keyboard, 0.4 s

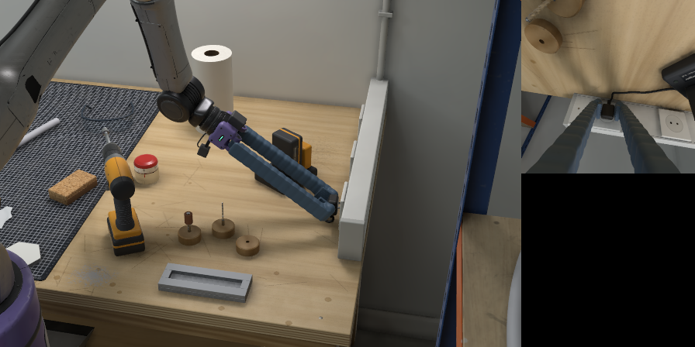R 145 1042 1461, 80 57 -19, 21 4 98, 34. Camera 1106, 0 55 84, 100 0 0

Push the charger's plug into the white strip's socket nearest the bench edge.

> d18 f4 s4 x34
